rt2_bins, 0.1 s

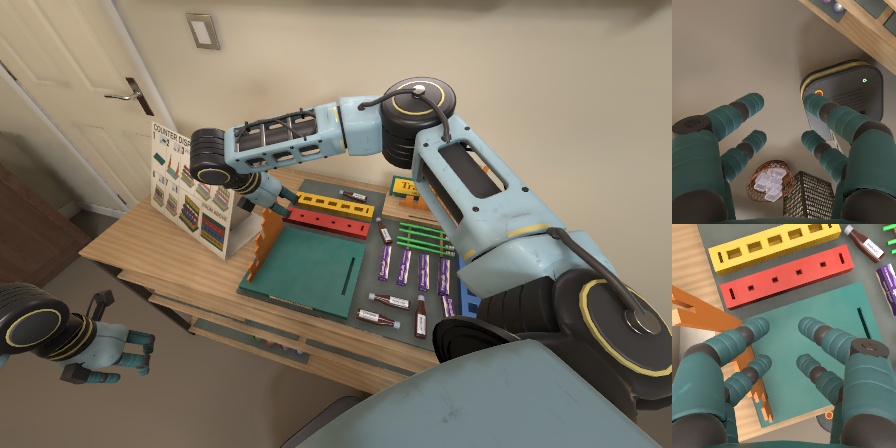R 545 -172 221, 19 -49 -85, -92 -38 1, 22, tips 19 -19 131, 19 19 131, -19 19 131, -19 -19 131. L 426 220 106, -1 1 -100, -33 -94 -1, 31, tips 19 23 131, 19 -24 131, -19 -24 131, -19 24 131. Base. Head -33 48. Camera 120 -42 623, 56 -37 -74, -55 -83 0

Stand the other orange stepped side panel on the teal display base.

0 123 109 127 130 129 116 203 128 128 128 128 128 128 128 128 128 128 128 128 128 128 128 128 128 128 183 128 128 128 128 128 128 128 128 128 128 128 128 128 128 128 128 128
